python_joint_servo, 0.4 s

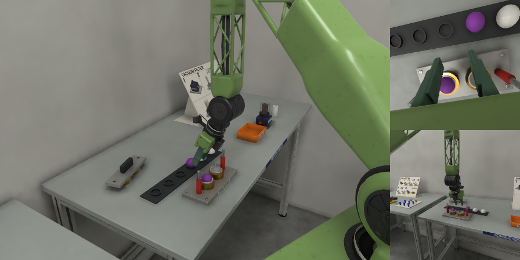R joints 9 48 135 -31 -27 -4, 712 -41 79, 38 18 -91, 44 -90 0, 44. Torso joints 816. Camera -52 465 611, 77 -49 -41, -54 -84 0
arm.servo_j([0.150, 0.842, 2.353, -0.542, -0.478, -0.067])
arm.gripper.move(0.044)
torso.move(0.816)

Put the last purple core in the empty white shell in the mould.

arm.servo_j([0.122, 0.865, 2.235, -0.334, -0.398, 0.021])
arm.gripper.move(0.049)
